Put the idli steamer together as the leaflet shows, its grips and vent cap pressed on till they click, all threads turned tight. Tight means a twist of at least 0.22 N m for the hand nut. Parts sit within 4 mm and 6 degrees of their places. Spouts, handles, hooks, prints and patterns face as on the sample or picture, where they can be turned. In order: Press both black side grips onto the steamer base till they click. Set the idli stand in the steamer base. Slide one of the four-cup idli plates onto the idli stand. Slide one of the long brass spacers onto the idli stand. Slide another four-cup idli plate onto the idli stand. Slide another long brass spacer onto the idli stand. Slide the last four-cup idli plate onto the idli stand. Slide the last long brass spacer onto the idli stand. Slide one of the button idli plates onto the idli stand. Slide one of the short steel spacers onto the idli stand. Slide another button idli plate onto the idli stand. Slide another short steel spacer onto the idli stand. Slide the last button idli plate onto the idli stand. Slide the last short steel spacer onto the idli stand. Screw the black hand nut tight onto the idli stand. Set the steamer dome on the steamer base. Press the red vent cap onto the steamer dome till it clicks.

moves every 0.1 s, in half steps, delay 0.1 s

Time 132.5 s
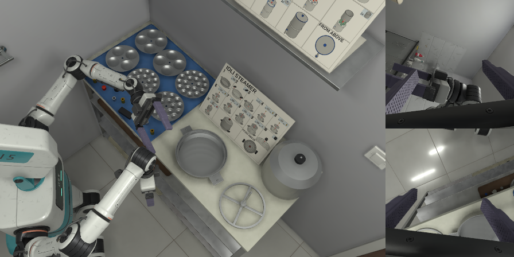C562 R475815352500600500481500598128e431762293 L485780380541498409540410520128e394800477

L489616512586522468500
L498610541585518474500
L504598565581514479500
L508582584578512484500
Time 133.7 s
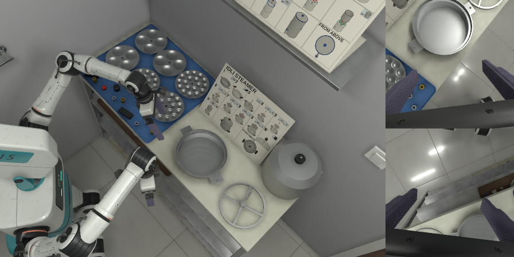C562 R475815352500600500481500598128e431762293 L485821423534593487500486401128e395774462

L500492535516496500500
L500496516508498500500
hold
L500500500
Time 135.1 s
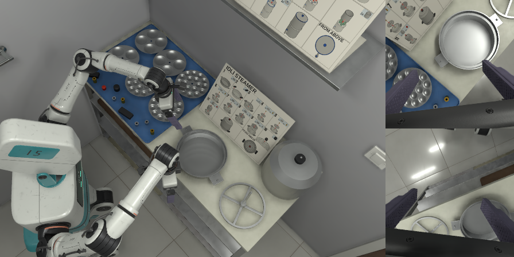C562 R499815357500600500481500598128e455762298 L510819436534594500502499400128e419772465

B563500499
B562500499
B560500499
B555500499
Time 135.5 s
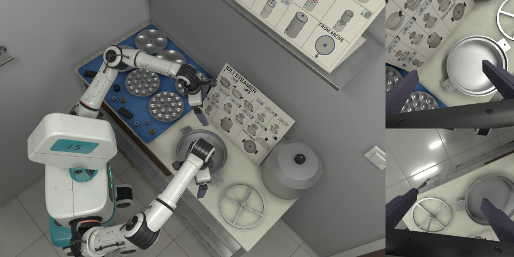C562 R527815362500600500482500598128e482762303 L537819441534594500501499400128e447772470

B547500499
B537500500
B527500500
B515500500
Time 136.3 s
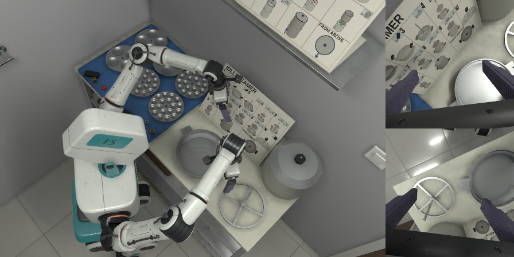C562 R545815367500600500480500598128e502762308 L554819446534594501503500400128e463772474

R501500502 L499502504 B500500530
B501500538
R499500502 B501500546
B500500553
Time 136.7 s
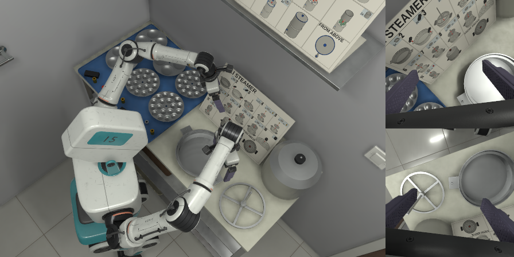C562 R544815379500600500471500596128e506762314 L546819459534594504513499401128e454772477

B500500558
R497500501 B500500563
L499500502502500501500 B500500568
B500500573
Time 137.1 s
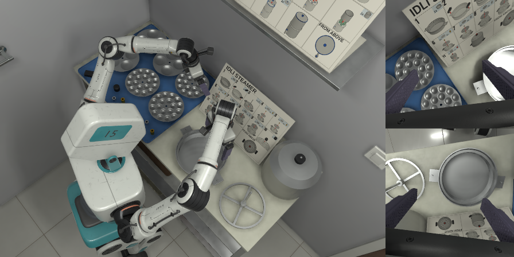C562 R538815404500600500451500587128e515762334 L523819482532594511534500406128e428772480

B500500576
B500500578
B500500580
B500500581
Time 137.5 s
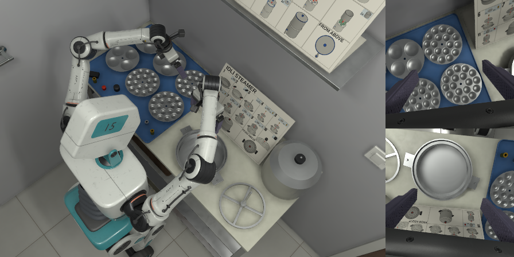C562 R527815427500600500434500575128e519762350 L496819500529594518553500415128e407772479

B500500580
B500500579
B500500577
B500500575
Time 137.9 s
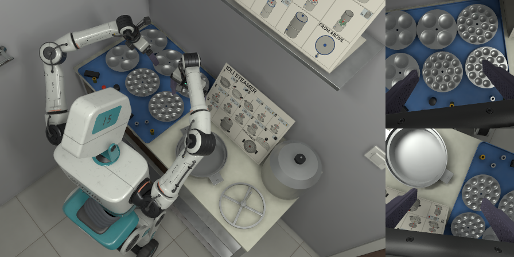C562 R509815450500600500417500556128e520762374 L460819513524594525572500431128e379772471

B500500571
B500500567
B500500562
B500500556
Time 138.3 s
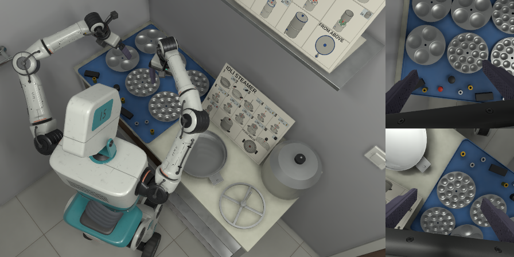C562 R486815467500600500406500535128e513762399 L423819517517594530586500450128e352772454

B500500549
L502500499 B500500543
B500500536
R502500500 L502500500 B500500528
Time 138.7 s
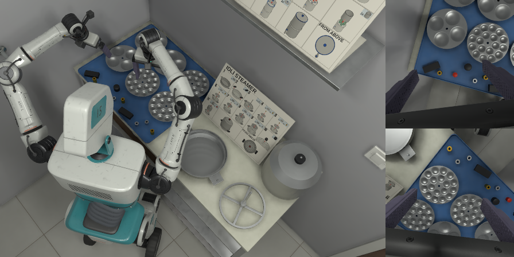C562 R472815474500600500403500523128e509762408 L404819515513594531592500461128e343772446

B500500519
L502500500 B500500511
R502500500 L502500502
L502500502
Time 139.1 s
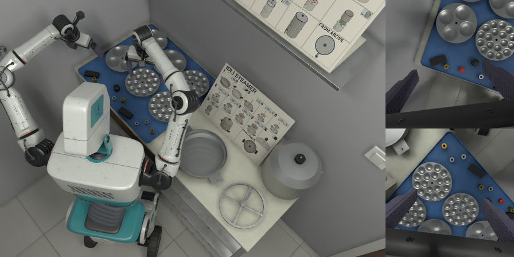C562 R467815476500600500402500518128e506762414 L397819514512594532594500466128e338772440

hold
hold
hold
R488524500500504500460 L495522507496498501460
R475552497500510500460 L492546513492496503460
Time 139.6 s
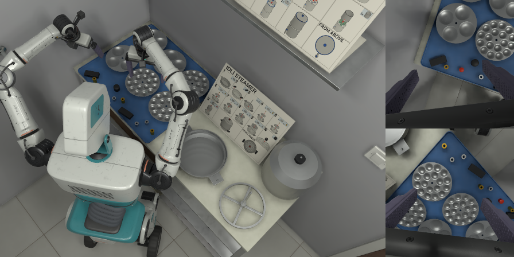C562 R467816476500600500402500518128e507762414 L397819514511594532594500466128e338773441

R465574496500516500460 L487568522488494504460
R457586495500518500466e489506511 L485580524486492504464
R453592494500518500500e480508517 L483586524486492504500
R453594494500518500500e479512521 L483586524486492504500
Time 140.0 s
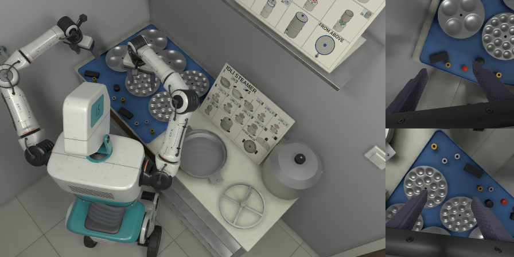C562 R460830475500600500404500528086e506763416 L395833518508597524595500470086e340777446

R455594494500518500500e475516523 L483584526484492504500
R455592494500520502500e471518526 L483584526484492504500
R453592496500520502500e467522526 L483584524486492504500
R453592496500518500500e461524529 L485582524486492504500
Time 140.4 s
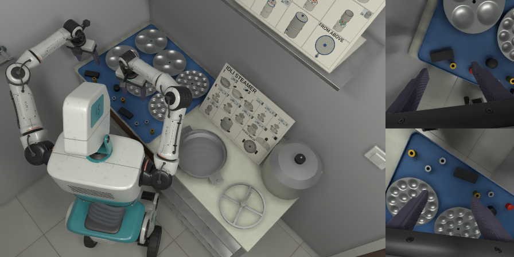C562 R448854474500600500410500544086e497768423 L390854525503599511597499477086e347788455

R457586495500516500500e461524527 L485578522486492504500
R463578495500516502500e463524523 L487572522488494504500
R471558496500512502500e472520516 L490554515492496503500
R480536499502506500500e481514511 L493534511496496502500
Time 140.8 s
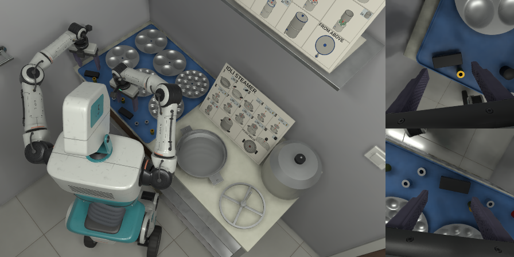C562 R440870473500600499416501554086e490772427 L387869529501600502598500481086e354797460

R490516499502504500500e491508505 L497514504
Re498502500 L500504502
R502500500
hold
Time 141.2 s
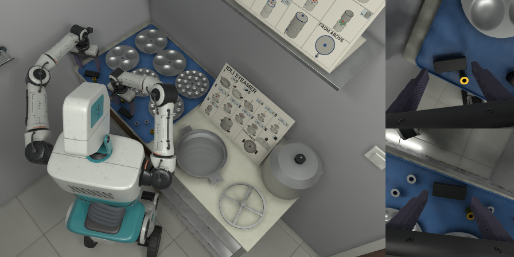C562 R437876472500600500418500557086e488774428 L387874530500600500599500483086e357801461

hold
hold
R500516500 L500516498500502500500
R500534500e504520514 L501534496
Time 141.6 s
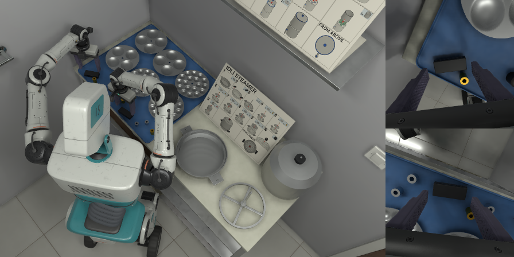C562 R437876473500600500418500557086e488774428 L387874530500600501599500483086e357801461

R500542500e509530521 L499542496
R500540500 L500540498
R500532500 L500532498
R500522500 L500522500
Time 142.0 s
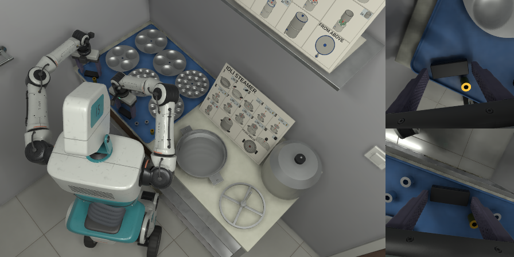C562 R437885472500600500418500557086e489779432 L387883530500600500598501482086e356804462

R500510500 L500510500
hold
hold
R500500500500500500460 L500500500500500500460
R500500500500500500460 L500500500498500500460
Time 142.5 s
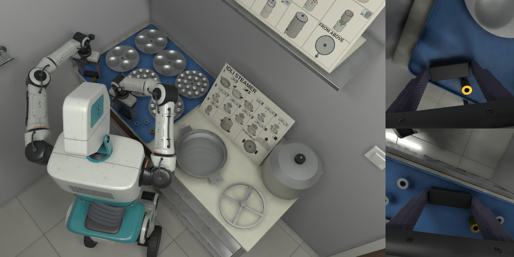C562 R437887472500600500418500557086e488781433 L387885530500600500598500482086e356805462

R500500500500500500460 L500500500498500500460
L500500500500500500500
R500500500500500500490 L500500500500500500460
R500500500500500500490 L500500500500500500490
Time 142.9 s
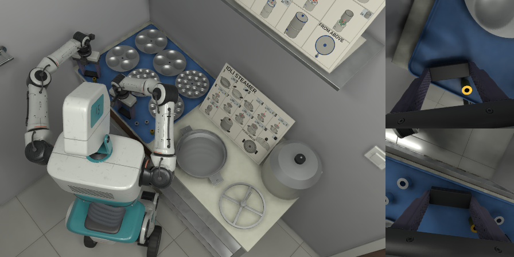C562 R437887472500600500418500557075e488781433 L387885530499600500598500482075e356805462

R500500500500500500490 L500500500500500500490
L500500500500500500490
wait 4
R500472500 L500472500
R500448500 L499446496
R504446501500502500500 L496444486502502500500
R507462505500506500500 L493462477500506500500
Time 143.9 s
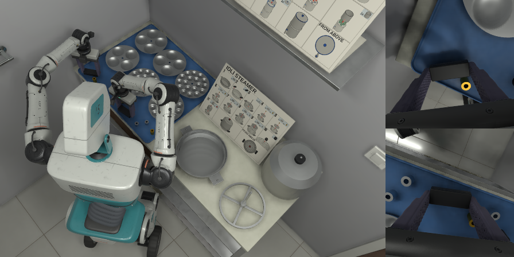C562 R437881473500600500418500557075e490778431 L387879529500600500598500482075e356803462

R509476511500512500500 L490478473498516500500
R510486513500516500500 L487486465498528500500
R514490514500520500500 L484488454500534500500
R516490516500524500500 L480488442500536500500
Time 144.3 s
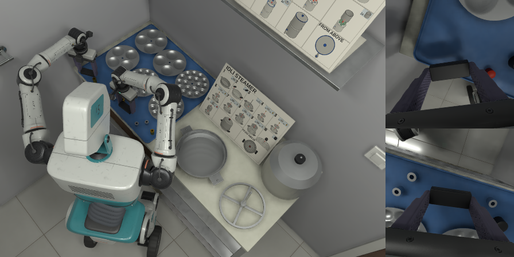C562 R440875475500600500424500565075e491776430 L384873522499600500594501467075e345796457

R518488518500524500500 L478488436498536500500e441476467
R518488518500524500500e514506502 L479490434498538498500e443480465
R518488518500524500500 L480490436498538498500
R518490518500524500500 L478488436498536500500
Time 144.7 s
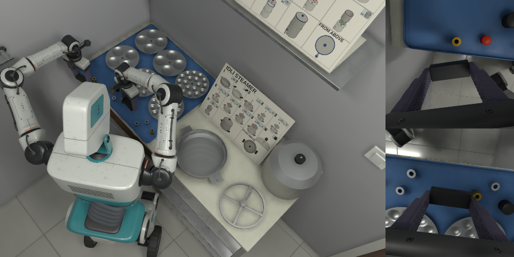C562 R444872479500600500438500578075e494777430 L380871508500600501581500441075e331792449

R519490520500522500500e512506502 L478488436498536500500
R518488518500522500500e517512506 L480488436498538500500
R518488518500524500500e512508502 L480488436498538500500
R518488518502524500500 L478488436498538502500
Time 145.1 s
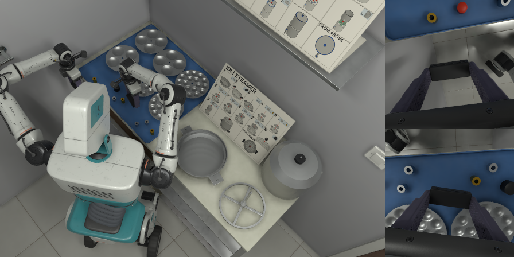C562 R447870482500600500450500587075e496778431 L375868496500600500564500423075e322791443

R518488518502524500500 L478488436498536500500
R519488520500524500500e509508505 L480488436498536500500
R518490518500522500500e513514508 L480490440498534500500
R516492516500520500500 L481492446498532500500
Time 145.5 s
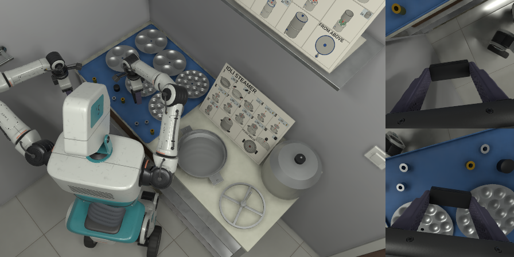C562 R452867487500600500470500595075e498780431 L370866480500600500536501407075e310794432

R512492513500514500500 L487492459498524500500
R507496507500510500500 L490494473500516500500
R504498503 L496498486
hold
